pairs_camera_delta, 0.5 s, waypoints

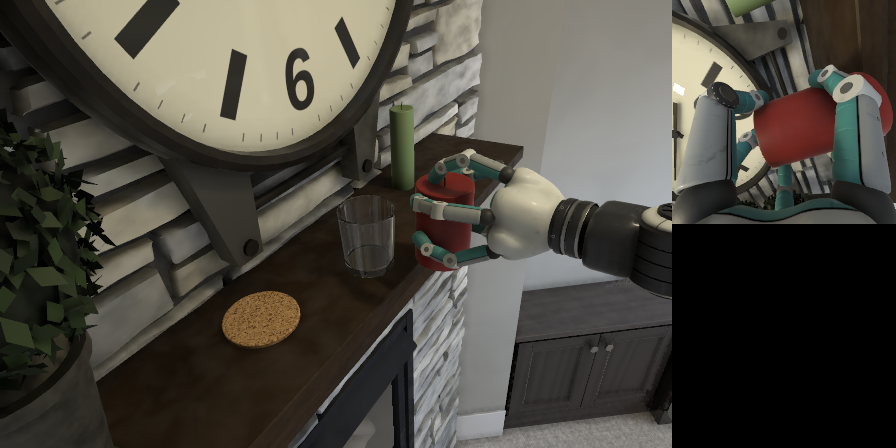R 131 -34 582, -70 -23 67, -62 67 -41, 74, tips 0 -41 146, 58 -24 148, 27 48 147, -21 32 146, -25 -8 144. Camera 1989, -10 -85 -52

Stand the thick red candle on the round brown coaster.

position x=-88 y=+49 z=-63 rotation rx=-0.5 ry=-8.9 rz=-4.7 grip=-15 thumb thumb_x=-2 thumb_y=+22 thumb_z=-9 index index_x=-13 index_y=+29 index_z=-3 middle middle_x=+7 middle_y=-31 middle_z=-6 ring ring_x=+5 ring_y=-38 ring_z=-17 little little_x=+19 little_y=+9 little_z=-10
